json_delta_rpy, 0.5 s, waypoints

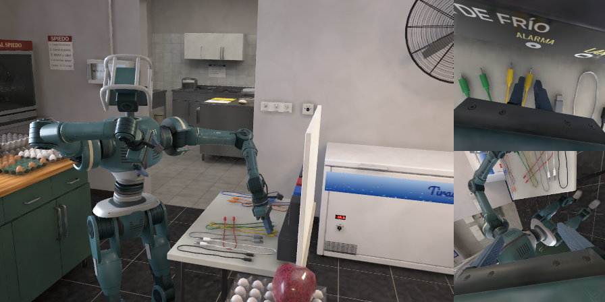R 418 -114 412, -48 61 -62, 35 -52 -78, 110. L 500 407 29, 28 19 -94, 55 -83 -1, 21. Base. Camera 1606 -738 771, -75 61 -24, 63 78 2

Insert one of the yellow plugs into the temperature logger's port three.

{"right": {"position": {"x": 0.0, "y": 0.0, "z": -0.1}}, "left": {"position": {"x": 0.1, "y": 0.3, "z": -18.2}}, "base": {"forward": -0.1, "left": 0.1, "turn_left": 0.0}}
